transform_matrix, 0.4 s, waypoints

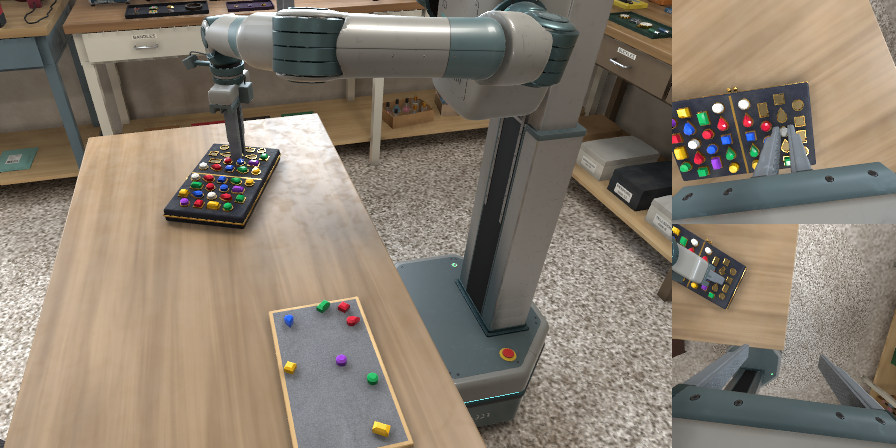R 460 -250 258, 0 0 -100, 0 -100 0, 128. L 614 -5 47, 0 0 -100, -37 -93 0, 14. Base. Camera 616 1064 629, -17 -78 -60, -98 21 0
right matrix: 1.000 0.000 -0.003 0.460 0.000 -1.000 0.002 -0.250 -0.003 -0.002 -1.000 0.258; gripper: 0.128
left matrix: 0.928 -0.373 -0.003 0.614 -0.373 -0.928 0.001 -0.005 -0.003 0.000 -1.000 0.047; gripper: 0.014
base: 0.000 0.000 0.000

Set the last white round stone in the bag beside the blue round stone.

right matrix: 1.000 0.000 -0.002 0.460 0.000 -1.000 0.001 -0.250 -0.002 -0.001 -1.000 0.258
left matrix: 0.928 -0.373 -0.001 0.615 -0.373 -0.928 0.002 -0.005 -0.002 -0.001 -1.000 0.047; gripper: 0.029
